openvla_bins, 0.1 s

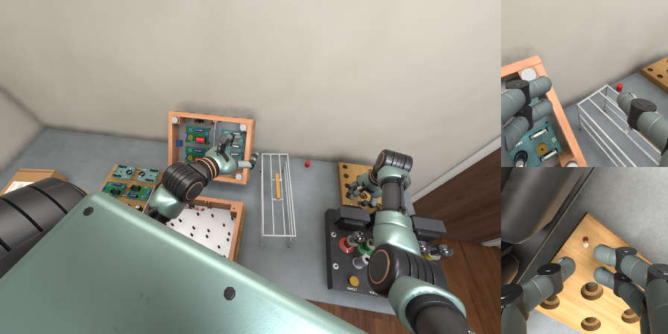R 407 122 784, 0 56 83, -51 -71 48, 16, tips 0 -17 146, 12 16 146, -12 16 147. L -15 -59 629, 57 -39 72, 76 59 -28, 59, tips 0 39 146, 12 -37 147, -12 -37 147. Base. Camera 1608, 0 -56 -83

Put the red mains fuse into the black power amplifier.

128 131 133 128 128 128 32 128 128 128 128 128 128 128 128 128 128 128 128 128 128 128 120 128 128 128 128 128 128 128 128 128 128 128 128
